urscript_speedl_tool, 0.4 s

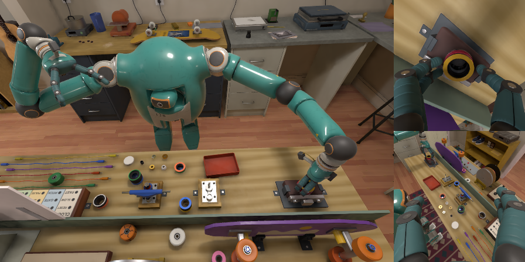R -374 329 489, 66 53 -53, -57 -10 -81, 126, tips 0 -75 146, 12 74 147, -12 74 147. L 390 669 315, 1 100 1, 81 -1 58, 61, tips 0 40 146, 12 -38 146, -12 -38 146. Base. Camera 1543, -3 74 67, 100 4 0

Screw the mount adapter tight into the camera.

speedl(in_tool([0.000, 0.000, 0.000, 0.00, 0.00, 0.00]), a=5) # right
rq_move(0) # right
set_thumb([0.000, 0.000, 0.000]) # right
set_index([0.000, 0.000, 0.000]) # right
set_middle([0.000, 0.000, 0.000]) # right
speedl(in_tool([0.000, 0.001, -0.001, 0.00, 0.00, -0.03]), a=5) # left
rq_move(141) # left
set_thumb([0.000, -0.010, 0.000]) # left
set_index([0.000, 0.010, 0.000]) # left
set_middle([0.000, 0.011, 0.000]) # left
set_base([0.000, 0.000, 0.000])
